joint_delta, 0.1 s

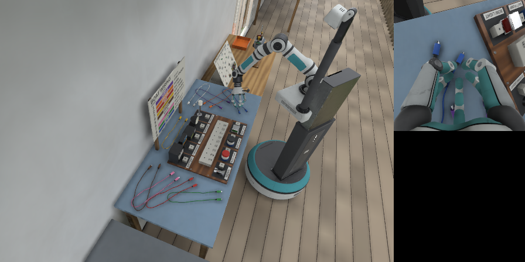R joints -35 52 97 36 59 -43, 359 367 847, -57 21 -79, 56 80 -19, 27, tips 0 -22 147, 21 -7 147, 13 17 147, -13 18 147, -20 -7 147. Torso joints 725. Base. Camera -714 1430 2196, 55 -35 -76, -49 -87 4

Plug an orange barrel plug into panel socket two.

R482500520515481492499t500500500i500500500m500500500r501499500l501500500
